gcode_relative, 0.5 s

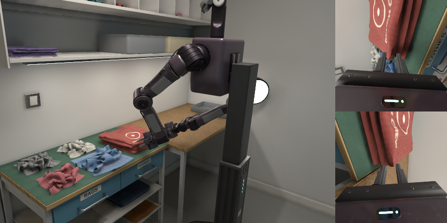R 484 -138 877, 88 2 -47, 47 1 88, 24. L 480 91 877, 88 2 -48, -48 -1 -88, 24. Base. Camera -492 1199 1517, 55 -79 -28, -82 -58 3

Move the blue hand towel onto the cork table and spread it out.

T1 G91 G1 X-30.8 Y-7.1 Z19.3 A0.0 B2.9 C0.1 S24.1
T2 G91 G1 X-31.0 Y6.4 Z18.8 A0.0 B2.8 C0.0 S24.4
